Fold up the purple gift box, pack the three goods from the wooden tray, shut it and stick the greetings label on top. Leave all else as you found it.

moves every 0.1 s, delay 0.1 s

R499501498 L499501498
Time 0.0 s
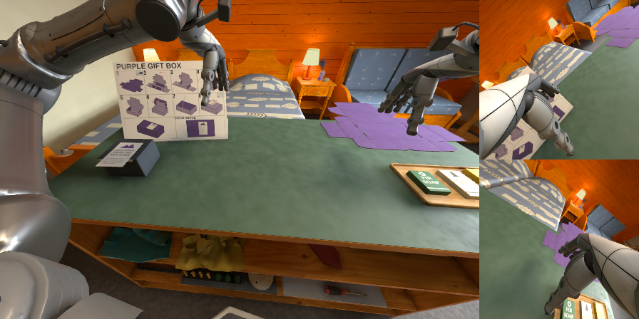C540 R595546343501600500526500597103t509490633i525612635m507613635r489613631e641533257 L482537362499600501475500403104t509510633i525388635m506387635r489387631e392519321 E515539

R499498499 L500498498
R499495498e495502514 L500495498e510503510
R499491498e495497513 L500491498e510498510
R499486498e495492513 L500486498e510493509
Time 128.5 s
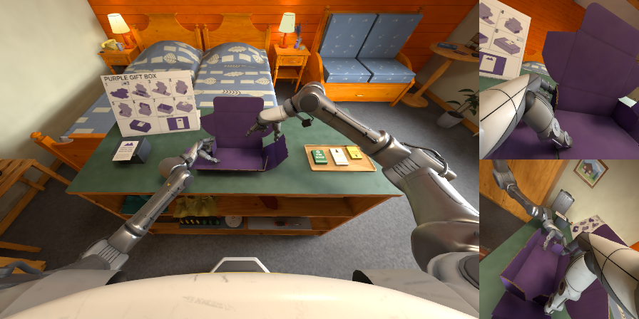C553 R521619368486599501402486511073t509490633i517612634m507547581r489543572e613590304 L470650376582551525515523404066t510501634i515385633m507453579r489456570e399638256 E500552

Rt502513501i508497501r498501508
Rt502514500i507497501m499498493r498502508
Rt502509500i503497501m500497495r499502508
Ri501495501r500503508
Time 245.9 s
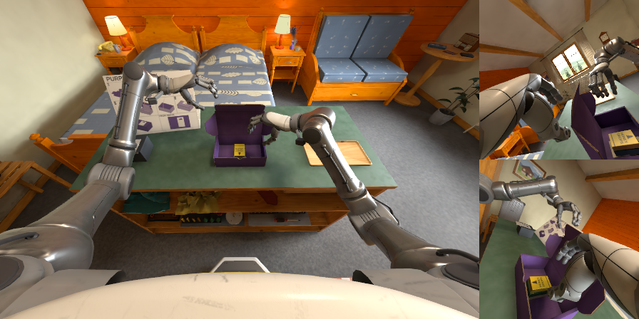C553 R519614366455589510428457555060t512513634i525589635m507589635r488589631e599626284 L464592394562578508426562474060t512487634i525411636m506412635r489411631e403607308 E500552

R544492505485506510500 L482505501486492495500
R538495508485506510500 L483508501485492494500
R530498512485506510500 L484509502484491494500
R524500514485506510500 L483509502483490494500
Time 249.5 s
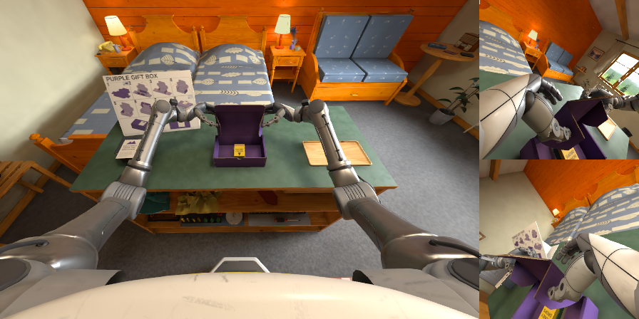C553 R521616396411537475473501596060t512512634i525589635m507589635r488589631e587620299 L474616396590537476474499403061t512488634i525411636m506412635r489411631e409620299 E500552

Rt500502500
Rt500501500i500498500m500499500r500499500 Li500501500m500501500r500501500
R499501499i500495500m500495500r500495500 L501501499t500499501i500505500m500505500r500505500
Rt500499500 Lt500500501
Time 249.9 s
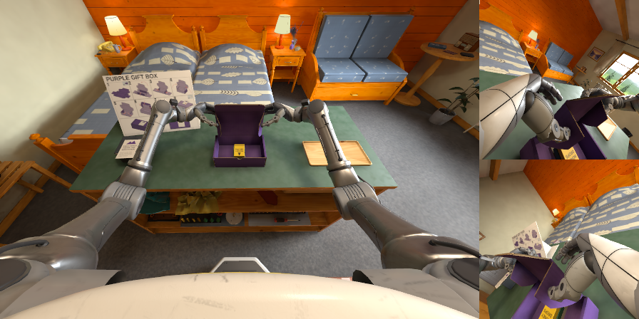C553 R521616396411537475474501596059t512513634i525587635m507588635r488589631e587621299 L474616396590537476474499403059t512487633i525412636m506412635r489412631e409620298 E500552

R498501499i500495500m500495500r500495500 L502501499i500505500m500505500r500505500
R497501499i500495500m500495500r500495500 L503501499i500506500m500505500r500505500
Rt500501500m500495500r500495500 Li500506500m500505500r500505500
R498501499i500496500m500495500r500495500 L502501499t500499500i500506500m500505500r500505500
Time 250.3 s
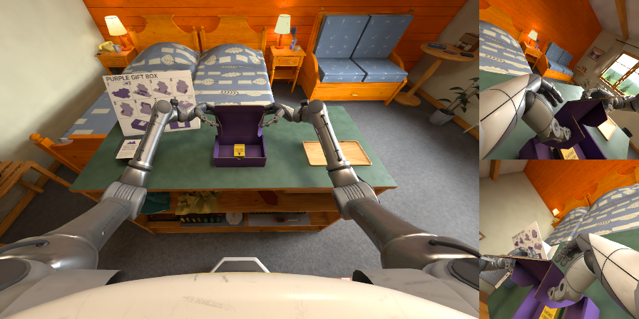C553 R521616396411537475474501596053t512511634i525581635m506581635r488582631e587621299 L475616396590537476474499403053t512488634i525420636m506419635r489419631e409620299 E500552

R498501499i500496500m500495500r500495500 L502501499i500506500m500505500r500505500
R498501499m500495500r500495500 L503501499i500506500m500505500r500505500
R498501499i500496500m500495500r500495500 Li500506500m500505500r500505500
R497501499m500495500r500495500 L502502499i500506500m500505500r500505500
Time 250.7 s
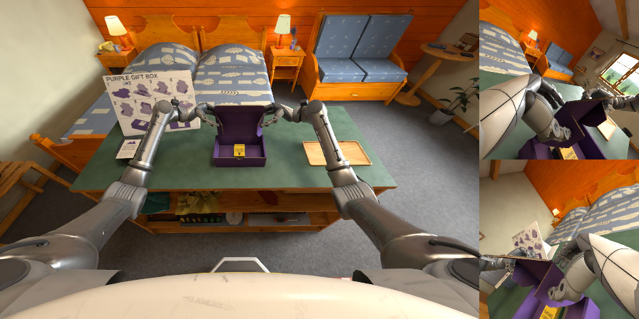C553 R520616397411537475474501596047t512512634i525576635m506574635r488575631e587621300 L475616396590537476474499403045t512488634i525428636m506426635r489425631e409620299 E500552

Ri500496500m500495500r500495500 L502502499i500506500m500505500r500505500
R497501499i500497500m500495500r500495500 L503501499i500506500m500505500r500505500
Ri500496500m500495500r500495500 L503501499t500499500i500506500m500505500r500505500
R498502499i500497500m500495500r500495500 Li500507500m500505500r500505500
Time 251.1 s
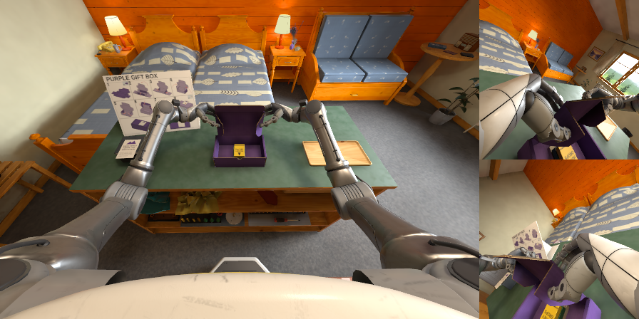C553 R519616397411537475474501596042t512512634i525572635m506568635r489569631e586621300 L476616396590537476474499403039t512489634i525435636m506432635r489432631e410620299 E500552

R498502499i500497500m500495500r500495500 L502501499i500507500m500505500r500505500
R497501499i500496500m500495500r500495500 L503501499i500507499m500505500r500505500
R497501499m500495500r500495500 Lm500505500r500505500
Ri500496500m500495500r500494500 L502501499i500502500m500505500r500506500
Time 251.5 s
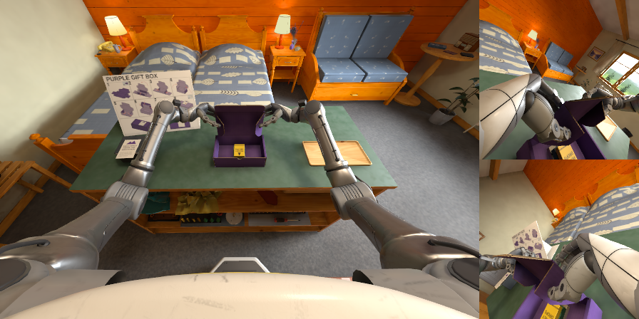C553 R519617397411537475474501596037t512511634i525567635m506561635r489562632e586621300 L477617397590537476474499403032t512489634i525443636m506439636r489438632e410620299 E500552

R498501499i500496500m500495500r500494500 L502501499m500505500r500506500
R498501499i500496500m500496500 L503501499t502485499i499505498m500501499r500507500
Ri500496500 Lt502485499
Ri500496500m500499500 Lt502485499i499507498m500502499r500504500
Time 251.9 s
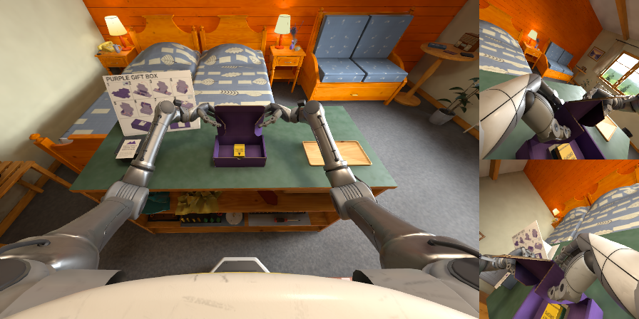C553 R518617397411537475474501596032t512511634i525562635m506556636r489556632e585621300 L477617397590537476474499403024t513485634i525445635m506443635r489446632e410620299 E500552

Ri500496500 Lt501489499i499508498
Ri499496500 Lt500490499i498509497m500504499
Ri499496500m500501500 Lt500489498i497509496m500504499
Rt502517500i499498499m500497499r500497500 Lt500487498i498507497m500505499
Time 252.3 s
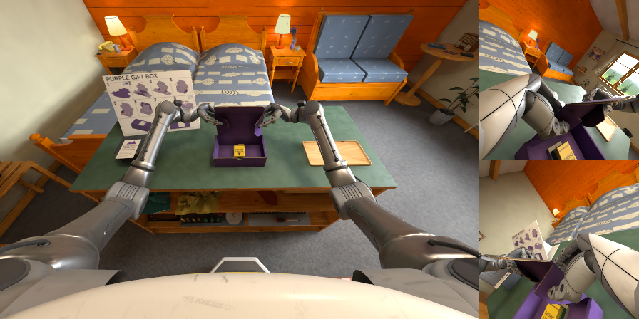C553 R518617397411537475474501596030t512510634i525557635m506556636r489556632e585621300 L477617397590537476475499403013t514477634i524450634m506446634r489449632e411621299 E500552

Rr500496500 Lt499487498
Rt502516499i499497498m500495498 Lt499488498i499505498m500503500
Rt501512498i499494498m500493498r500497499 Lt498489498m500503500
R500500498501500500500t500512498i499493499m499493498r500497499 L500500498501500500500t498489498i498506497
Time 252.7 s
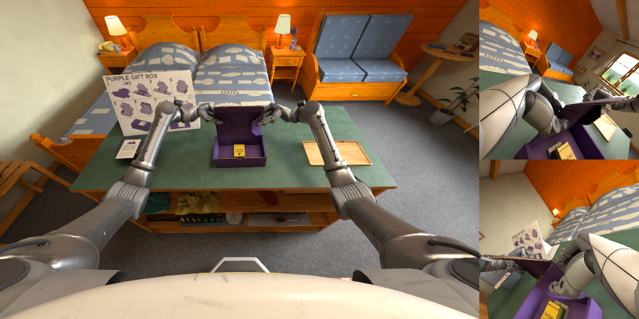C553 R518617397411537475474501596017t514522634i524555634m507554635r488553632e585621300 L478617397590537476475499403004t515471634i524451634m506451634r489449632e411621299 E500552

R500500493506500500500t500511498m499493498r500497499 L500501493506500500500t498485496i497509496m500504498
R500501488512500500500t499511499i499494499 L500501488512500500500t498484496
R500502483516500500500t499512498i499493498 L500502483516500500500t498482495i497510495m499504498
R500503482519500500500t499513497i499492497m500495497 L500504482519500500500t498481495
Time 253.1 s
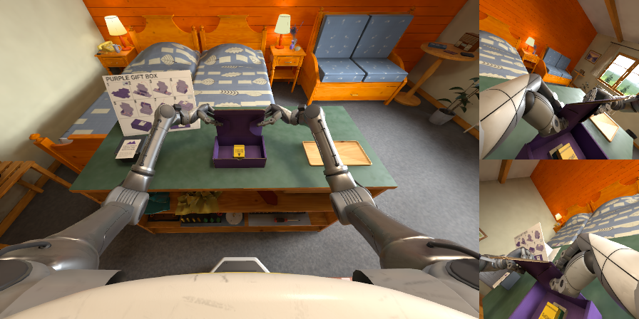C553 R518617394411540480474490596006t515528634i523551634m506550635r488549631e586623297 L478617394590540480475510404003t515471634i523452634m507452634r489449632e410623296 E500552

R500505482519500500500t498513497i499492496m500495497 L499505482520500500500t497480494i498510495m499504498
R500506482519500500500t498513497i498492496 L499507483519500500500t497479494i498511495m500505497e505516480
R500508483519500500500t497514496m499495497 L499509483519500500500t497479494i498513494e507515481
R500509483520499500500t497514496i497491496 L499510483520501500500t496478493i499514493m499506496
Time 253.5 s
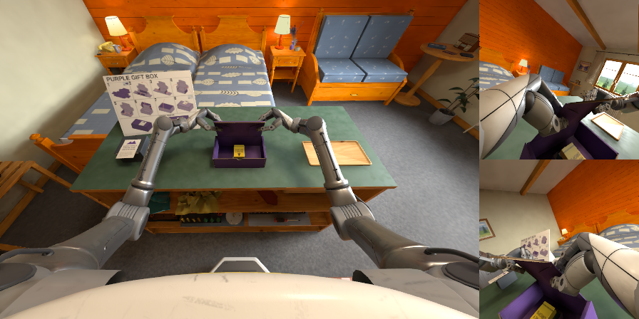C552 R518618388411544492474465590002t515531634i524550634m507549634r488549631e585630288 L478618388590544492475535410002t515470634i520452633m507452634r489449632e411630287 E500552

R500511484520499500500t497515496i497490496m499494497 L500511484520501500500t496477492m498507496
R500512485519500500500t497516495r500499499 L500512485519500500500t496475492i497511495m499507496
R500512486518500500500t496518495i498489495 L500512486519500500500t496474491i496510495
R500511487517499500500t496519494i498488494m498493496 L500512487517501500500t496473490i497511494m502507495r500499500
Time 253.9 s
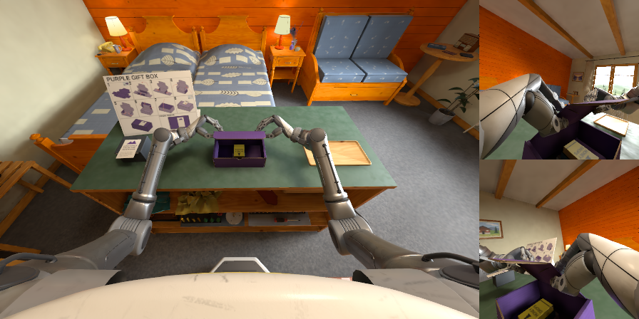C552 R518622382411545504474441577002t515531634i522549634m508549635r488549630e584636279 L478621382589545505475558423002t515470634i523452633m503452634r489450631e414636278 E500552

R500509492511499500500t496521494i497490495 L500509493511501499500t495472490i497513494m502508495
Rt496522493i495492496 Lt495472490m501509495
Rt496523492i496490495 L500502499t494473490i497514493
Rt496525491i496488494m500492495 L500502499t494473490i497513494
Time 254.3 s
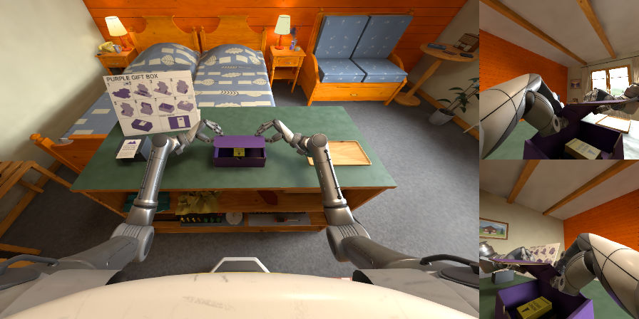C552 R518624380411544510474432568002t515531634i524549634m506549634r488548630e582639275 L478624380590543510475568431002t515470634i523452633m506452634r489449631e416639274 E500552

Rt496526491i498485493 Lt496478493i497510495m499507496
Rt495527490i499484492m501491494r500499500 Lt497491498i499504499m499503499
Rt495528490i497487493m502490494 Lt500499500i499499500m500499500
Rt495529489i497488494r500499499 Lt500499500i498498501r500499500
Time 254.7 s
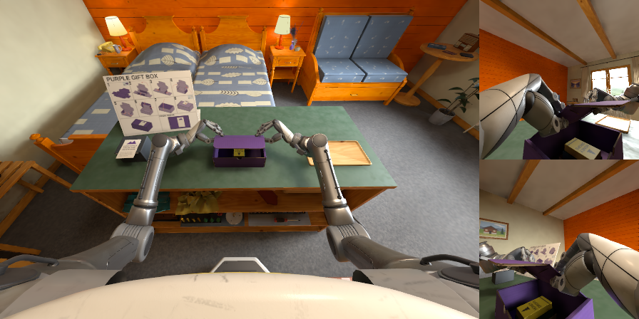C552 R518624380411544509474432568001t515530634i523547633m504548634r488548630e582639275 L478624380590543510475568431003t515471634i525452634m506452634r489449631e416639274 E500552

Rt494529489m501491495 Lt500500499m500499500r500498500
Rt494529489m500492495 Lt500500499i499500500m500499499r500498500
Rt493528489 Lt500501499i500498500m500498500r500497500
Rt493528489 Lt500503500i501491501m500490501r500492500
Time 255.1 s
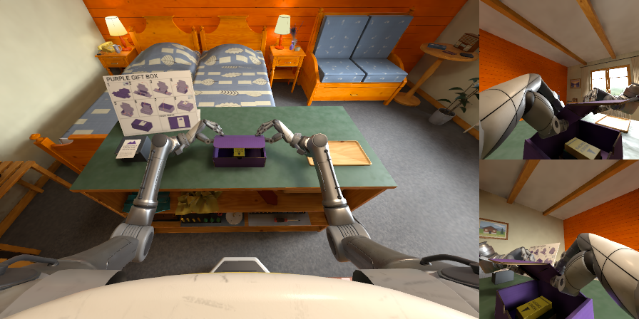C552 R518624380411544509474432568001t515531633i523548634m505549634r488548629e582639275 L478624379590543510475568431009t515474634i523449634m507449634r489447631e416639274 E500552

Rt492528489m500491495 Lt499504500i502481500m500482502r500490500
Rt492528489 Lt499507500i500479500m499484500r500487500
Rt492528489 Lt499509500i500482500m500483500r500486500
Rt491528489m499492495 Lt499509500i500489501m500488500
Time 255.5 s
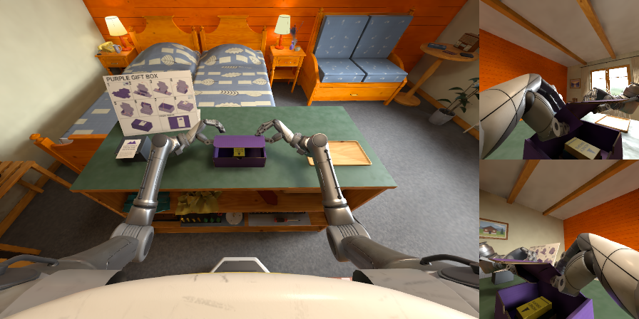C552 R518624380411544509474432568001t515531633i523549634m507549634r488548629e582639275 L478624379590543510475568431036t513482634i524429635m506431635r489434631e416639274 E500552

Rt491528489m499492496 Lr500489500
Rt490528489i497488494 Lr500493500
Rt490528489m500492495 L499500499
Rt490528489 L492499497t500498500
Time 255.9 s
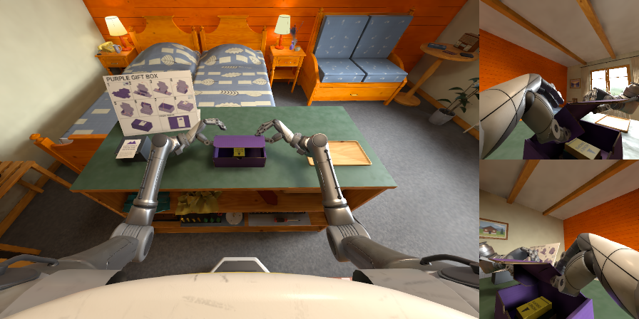C552 R518624380411544509474432568001t515531633i524549634m505549634r488548629e582639274 L478624379590543510475568431052t512490634i525421635m507421635r489421631e415639274 E500552

Rt490528489i496489494m501491494 L484497495
Rt490529489i496490495m502489493 L476495494t501496500
Rt490529489i496491496 L472493493
Rt491529489i495494497m501492495r501498499 L469486491500499502500t501497500
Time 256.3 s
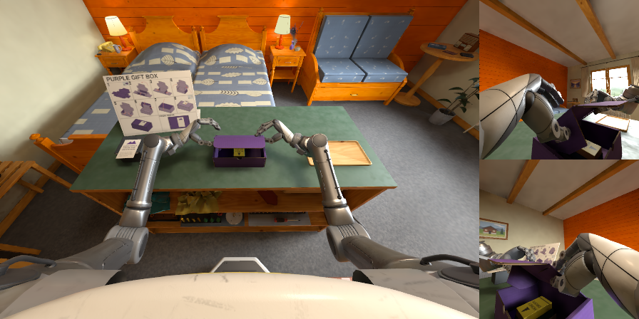C552 R518624380411544509474432569001t515531633i527548633m505548634r488548629e582639274 L470622378590543510475568431050t512487634i525421635m507421635r489421631e412638272 E500552

Rt490529489i495492496m500493496 L468477490500496505500t500497500
Rt490529489i497488494 L477466490500493510500t501497500
Rt490529489m501491495r500499499 L490457490499490513500t501497500e477490500
Rt491529489m501490494 L506458490499488515500t500497500e490493507
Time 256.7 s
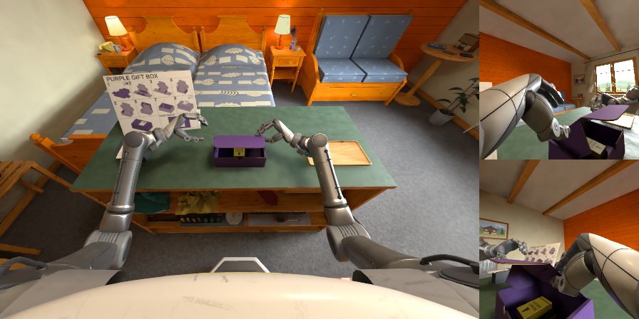C552 R518624380411544509474432568001t515531633i523549634m504549634r489548629e582639275 L459611374584552516473565429046t513484634i525421635m507421635r489421631e402636269 E500552

Rt490529489m501491495 L519466490500488515500t500497500e506498512
Rt490529489m500493497r500499500 L535479491500488515500t500497500e524504517
Rt490529489m499494497 L546489492500487515500t500497500e540507520
Rt490529489 L551494492500487515500t500497500e550507523
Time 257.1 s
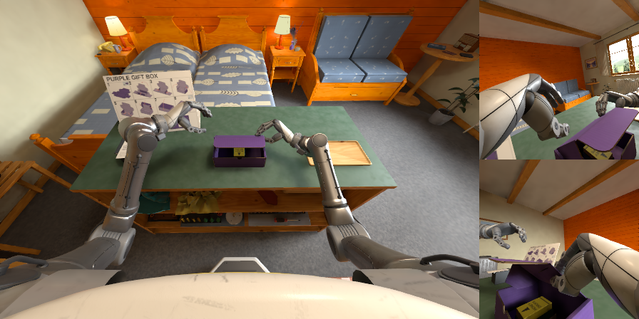C552 R518624380411544509474432568001t515531633i523549634m507549635r489548629e582639275 L468600371567569529473558423043t514480634i525421635m507421635r489421631e403635272 E500552

Rt490529489 L552495492500488515500e554504525
Rt490528489m500491495r500498499 L553496492499488515500t500498500e547497530
Rt490528489 L553496492499488516500e529485537
R499502499500500500500t490528489 L552496492499488516500e517474547
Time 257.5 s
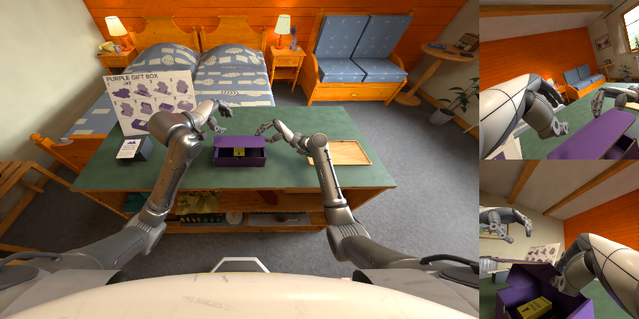C552 R518624380410544509474432568001t516531633i523549634m505549635r489548629e581639275 L488598369545581538476552418040t514478634i525421635m507421635r489421631e423637280 E500552

Rt490528489m500492496 L550497492499488516500e513467552
Rt490528489i498488494m500493496 L543503492500489514500e516469545
Rt490528489m499494497 L535509493500491511500e516475534
Rt490529489i498489495m498495497 L528518494499493509500e510479526
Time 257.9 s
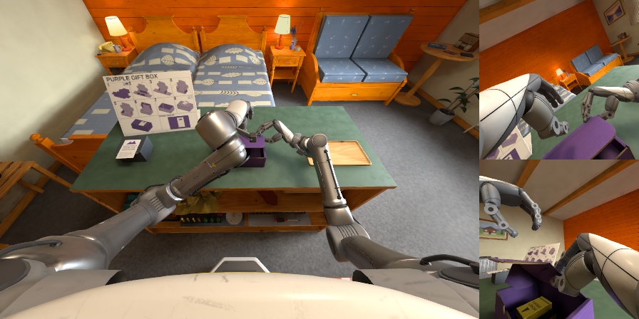C552 R518624380410543510474432568002t515531633i524549634m508550635r489548629e581639274 L506598366520588543480546414040t514477634i525421635m507421635r489421631e429627298 E500552

R499501499t490528489i498490496 L521524494500495507500e507485517
Rt490528489i498489495m499493496 L511530491503497504500e498501499
Rt490528489i497490495 L503534487506499500500e490515483
Rt490529489i497497499m498495497 L499532490510500498500e483517477
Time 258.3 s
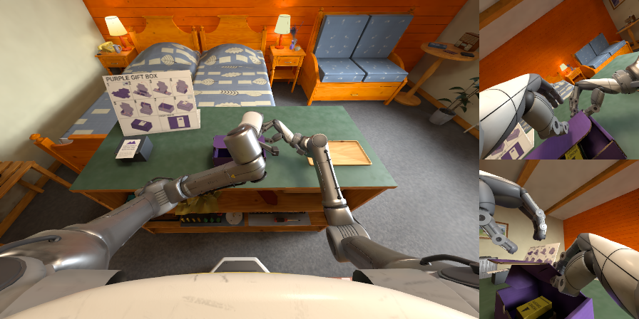C553 R518624379410543509474432569001t515531633i527548633m508549634r489548629e581639274 L513608363509588546482547414040t514477634i525421636m507421635r489421631e432623303 E500552

Rt491529489i497498499m498496498r500498499 L498528497513500497500e481514479
Rt491527490 L498523504514501497500
Rt491528490i497494497m499493496 L498520508514501497500t500502501
R499500498502500500500t490529489i497492496r500497498 L498517510514500497500
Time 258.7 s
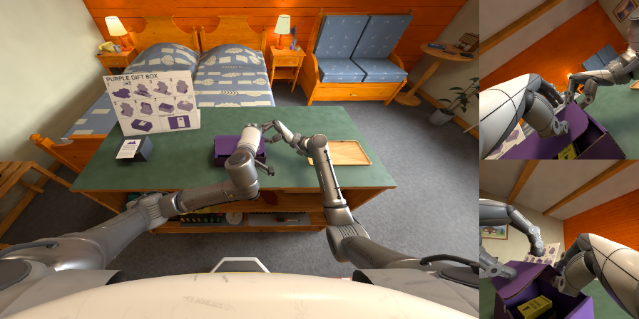C552 R518624380410544510474432568002t515531633i524548634m506550635r489549630e581639274 L513618363512578561484562423039t514476634i525421636m507421635r489421631e425629294 E500552

R499501496504500500500t490529489m500492496 L498516509513500497500
R500503494506499500500t491529489m501491495 L498515506511501497500
R500505493508499500500t491529489i498492496m500493496 L498515503508501498500t500501500
R499507492510500500500t490529489 L498515500505500499500
